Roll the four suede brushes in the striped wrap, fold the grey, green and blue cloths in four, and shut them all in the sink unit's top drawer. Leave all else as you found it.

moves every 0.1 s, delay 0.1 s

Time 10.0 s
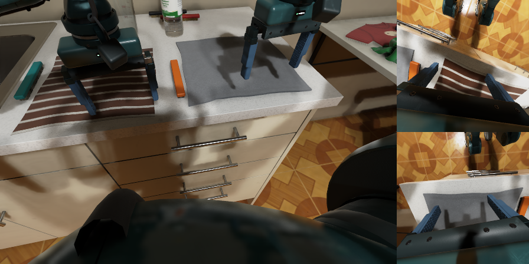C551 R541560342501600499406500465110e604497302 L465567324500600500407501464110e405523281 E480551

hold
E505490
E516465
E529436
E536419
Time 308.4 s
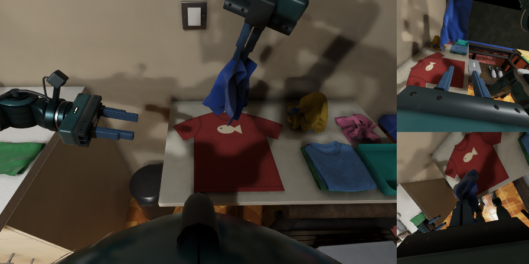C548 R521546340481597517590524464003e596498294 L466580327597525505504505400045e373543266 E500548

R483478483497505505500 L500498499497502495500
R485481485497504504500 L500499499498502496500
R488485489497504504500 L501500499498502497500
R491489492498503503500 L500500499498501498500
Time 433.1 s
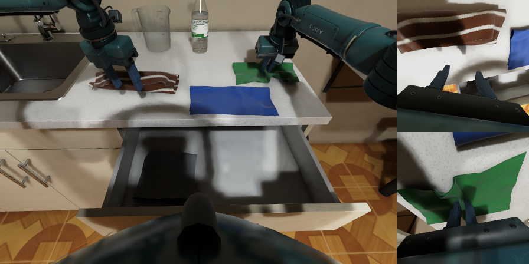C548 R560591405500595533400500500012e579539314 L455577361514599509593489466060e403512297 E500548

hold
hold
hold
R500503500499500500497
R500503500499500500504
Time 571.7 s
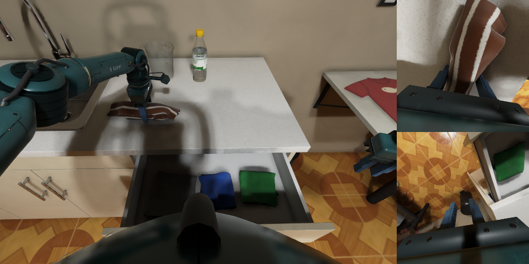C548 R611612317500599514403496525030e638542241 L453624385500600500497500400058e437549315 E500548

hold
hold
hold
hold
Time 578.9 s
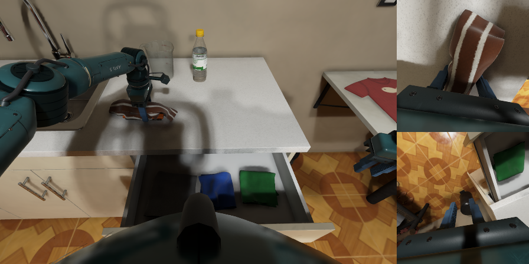C548 R611612317500599514403496525030e638542241 L453624385500600500497500400058e437549315 E500548

hold
hold
hold
hold
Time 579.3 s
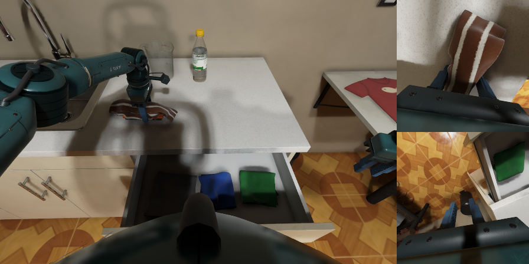C548 R611612317500599514403496525030e638542241 L453624385500600500497500400058e437549315 E500548

hold
hold
hold
hold
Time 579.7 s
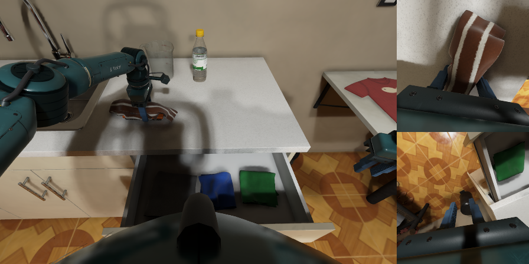C548 R611612317500599514403496525030e638542241 L453624385500600500497500400058e437549315 E500548

hold
hold
hold
hold
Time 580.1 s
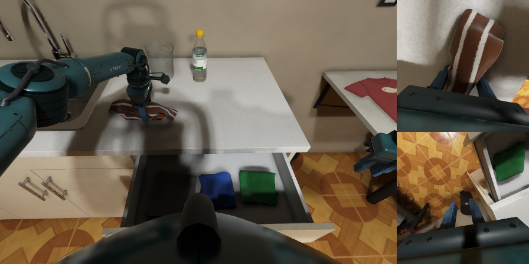C548 R611612317500599514403496525030e638542241 L453624385500600500497500400058e437549315 E500548

hold
hold
L500501500500500500537
hold
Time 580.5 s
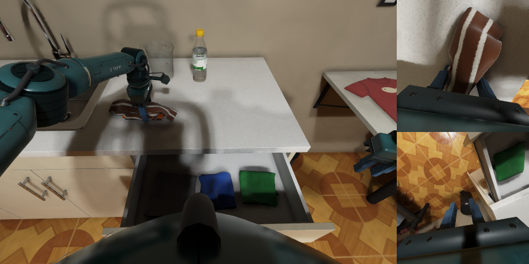C548 R611612317500599514403496525030e638542241 L453624385500600500497500400059e437549315 E500548

hold
hold
hold
hold
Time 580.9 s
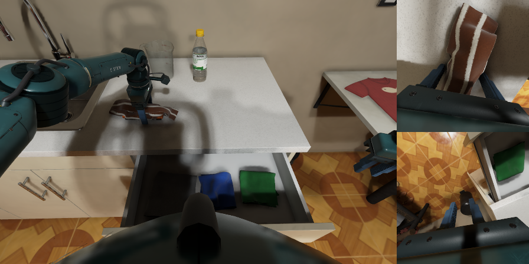C548 R611612317500599514403496525030e638542241 L453624385500600500497500400090e437549315 E500548

hold
hold
hold
L500498500500500500507
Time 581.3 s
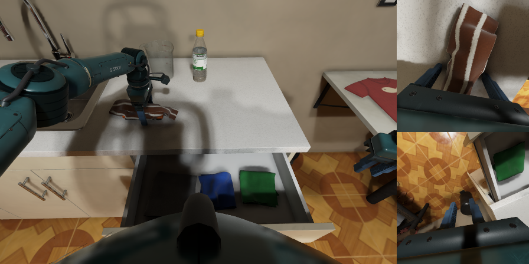C548 R611612317500599514403496525030e638542241 L453624385500600500497500400094e437549315 E500548

L500495500500500500515
L500492500
L500490500
L500487500
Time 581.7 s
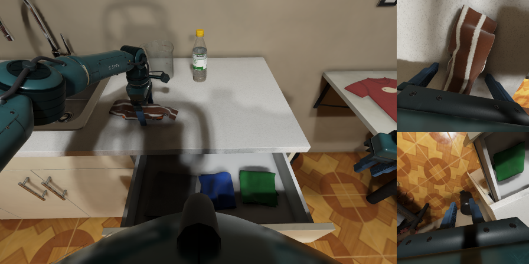C548 R611612317500599514403496525030e638542241 L453622385500600500497500400109e435547315 E500548

L500483500
L499477499
L498472499
L498474499
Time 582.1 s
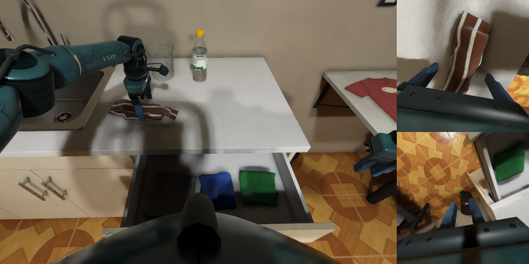C548 R611612317500599514403496525030e638542241 L453613385500600500497500400109e432540315 E500548

L497479498500499500496
L495484495502495499500e482482495
L493487493504492499497
L489488489506489499500
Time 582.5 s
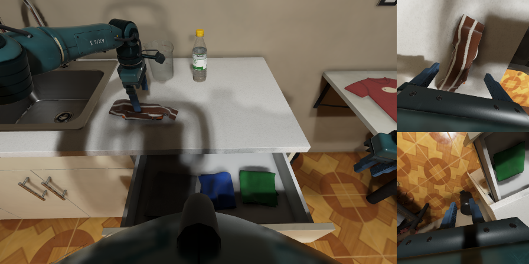C548 R611611317500599514403496525030e638542241 L451604383500600503502503400103e424533313 E500548

L488489487508486499497
L488491486508485498500
L489492487508486498497
L491494489506488498500
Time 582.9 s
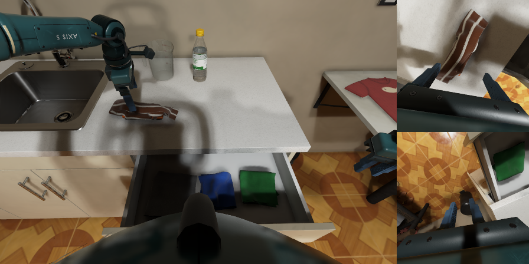C548 R611611317500599514403496525030e638542241 L446599378500599515523514404097e410525306 E500548

L493495491505491498497
L495498495503495499500
L498499499500498500497
hold
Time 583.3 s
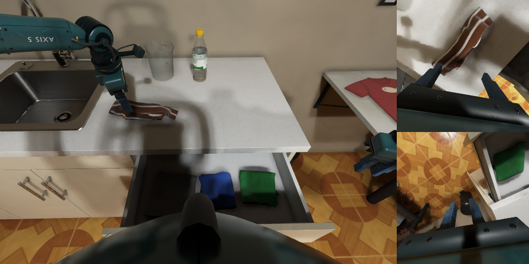C548 R611611317500599514403496525030e638542241 L444598375500598521534520408091e406523302 E500548

hold
R497503490499499500496
R495506478497498500500
R493508470495497500496
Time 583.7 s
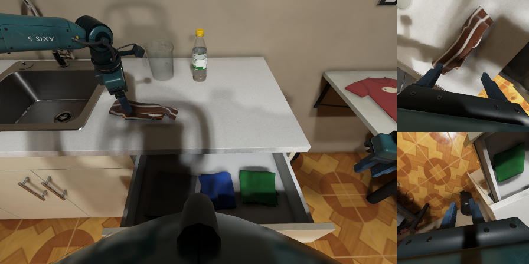C548 R611612314500599513403496525026e638543237 L444597375500598521534519408091e406523302 E500548

R492510465494497500496e498507478
R490512462494496499496e497510478
R488513462495495499496
R485513464495495500496
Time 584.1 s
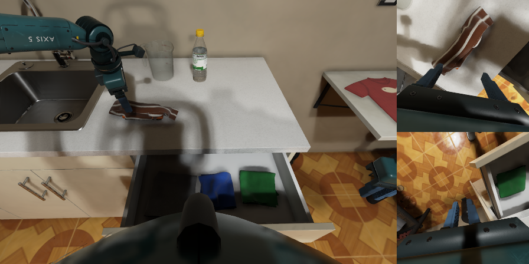C548 R606618296500600504402500518018e637546228 L444598375500598521534519408091e406523303 E500548

R483513468496495500496e498497488
R476514472498494500496e499495495
R470514477499493500496e502492506
R463515479500492500497e504490520 L500500500
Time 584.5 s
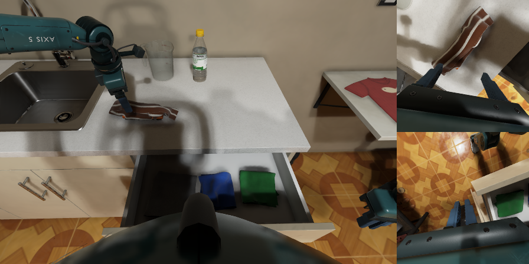C548 R598623285500600500401500511009e637544226 L444598375500598521534519408091e406523303 E500548

R460516481500492500500e505493532
R466517487499494501497e504499538
R476518493499497501500
R484521498500499500500
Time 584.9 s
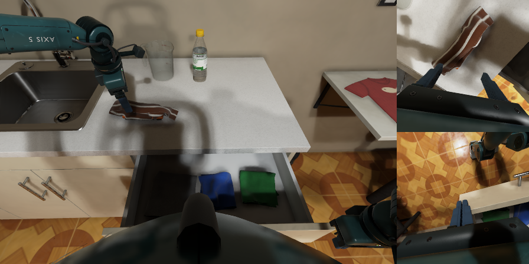C548 R582630278500600500400500500000e638543241 L444598375500598521534519408091e406523303 E500548

R489523500
R494518503
R496511504
R498505506e499505505
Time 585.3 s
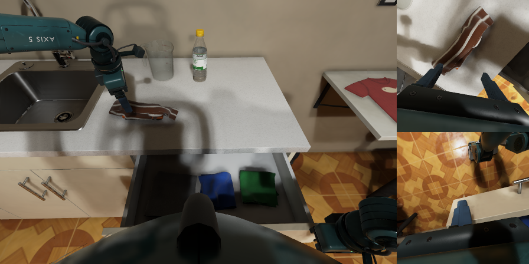C548 R578639278500600500400500500000e637546252 L444598375500598521534519408091e406523303 E500548

R500501508501500500500e500503501
R500500510502500500500
R500500513503500500500
R500500514503500500500
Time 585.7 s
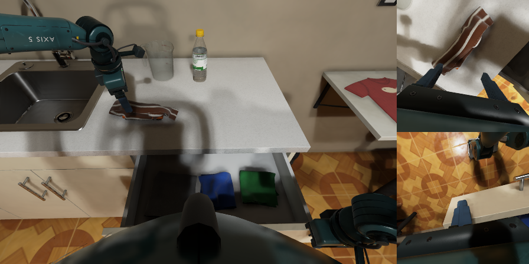C548 R577640282500600502400500500000e636547254 L444598375500598521534519408091e406523303 E500548

R500500515503500500500
R500500517504500500500
R500500523505500500500
R500499526505500500500
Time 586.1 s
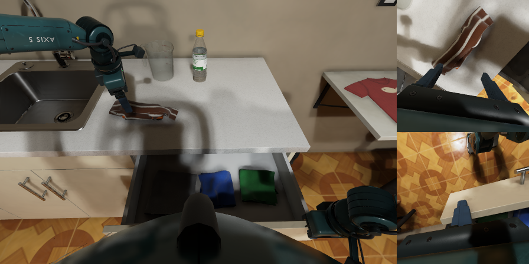C548 R577640289500600507400500500000e636548257 L444598375500598521534519408091e406523303 E500548

R500499528506500500500
R500499530506499500500
R500499531506500500500
R500500532507500500500
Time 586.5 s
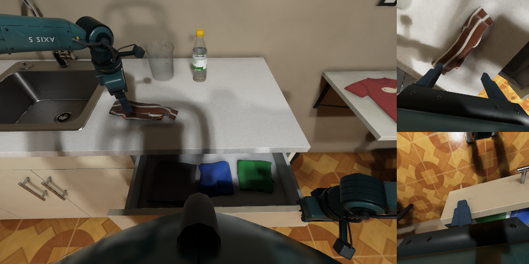C548 R577640299500599513400500500000e634549261 L444598375500598521534519408091e406523303 E500548

R501500531507500500500
R501499530507500500500
R501499529506500499500e496499513
R501500528506500499500
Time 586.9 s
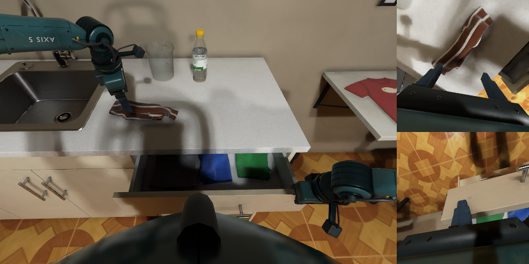C548 R577641311500598522400500500000e633549266 L444598375500598521534519408091e406523303 E500548

R501500528506500500500
R501500528506500500500
R501500529506500500500
R501500530507500500500
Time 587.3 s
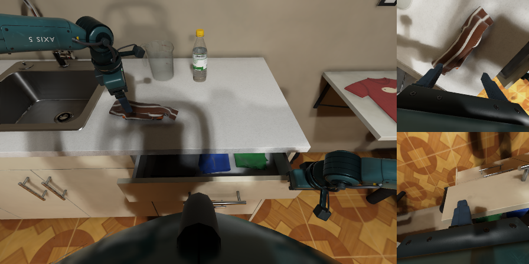C548 R577641323499596530400500499000e631550271 L444598375500598521534519408091e406523303 E500548

R501500529507501500500
R501500527506501500500
R501500526505500499500
R501500524505500499500
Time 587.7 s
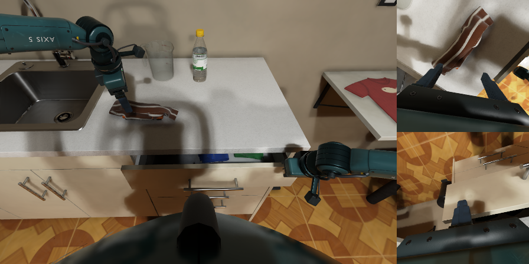C548 R576641336500592538400500500000e628552275 L444598375500598521534519408091e406523303 E500548

R501500521505500500500
R501500517504500500500
R501500513503500500500
R501500508
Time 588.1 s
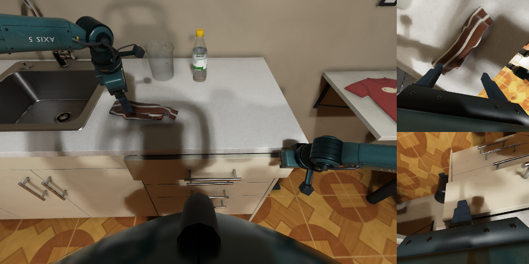C548 R576641343499590543400500500000e627553278 L444598375500598521534519408091e406523303 E500548

hold
hold
R500496496500501500500e501495500
R499491491498502500500
